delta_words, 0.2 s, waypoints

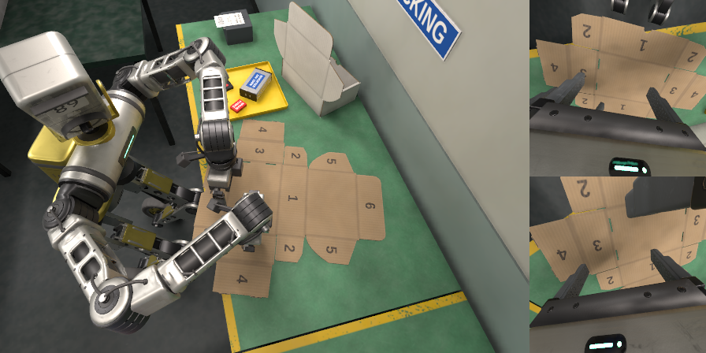R -30 758 305, -5 96 28, 7 -28 96, 110. L -93 721 395, 0 100 0, 12 0 99, 110. Base. Camera 881, 0 86 50, 100 -1 0

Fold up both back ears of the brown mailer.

R right 9 up 3 near 5 tipnear 6 cw 1 tipright 2 L right 0
